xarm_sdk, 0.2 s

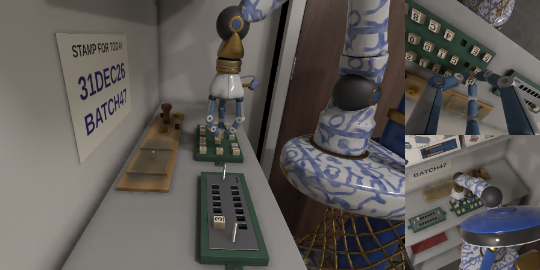R 426 59 82, 1 0 -100, 0 100 0, 17, tips 0 -17 146, 14 8 146, -14 8 147. Base. Camera 492 611 307, -3 -91 -40, -100 0 5
arm.set_servo_cartesian([426.0, 58.6, 81.9, 179.9, 0.6, -179.8])
arm.set_gripper_position(101)
arm.move_thumb(0.0, -17.1, 146.1)
arm.move_index(14.3, 7.8, 146.1)
arm.move_middle(-13.7, 8.1, 146.6)
base.move(0.0, 0.0, 0.0)

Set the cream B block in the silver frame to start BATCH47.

arm.set_servo_cartesian([423.1, 111.6, 95.1, 179.9, 0.4, -179.7])
arm.set_gripper_position(13)
arm.move_thumb(0.0, -14.2, 144.8)
arm.move_index(10.4, 6.5, 144.9)
arm.move_middle(-9.5, 5.5, 144.5)
base.move(0.1, -0.1, 0.0)
